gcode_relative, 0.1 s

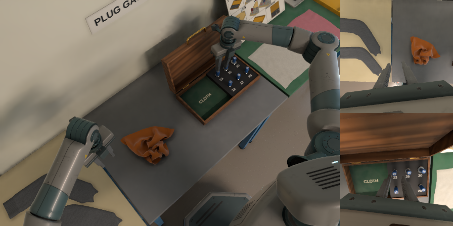R 616 -455 109, 0 -1 -100, -26 -97 1, 36. L 580 234 241, 0 0 -100, 14 -99 0, 40. Base. Camera 200 233 1176, 34 -28 -90, -68 -73 -3

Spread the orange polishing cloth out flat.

T1 G91 G1 X-2.0 Y22.9 Z0.0 A-0.1 B-0.1 C-1.1 S38.9
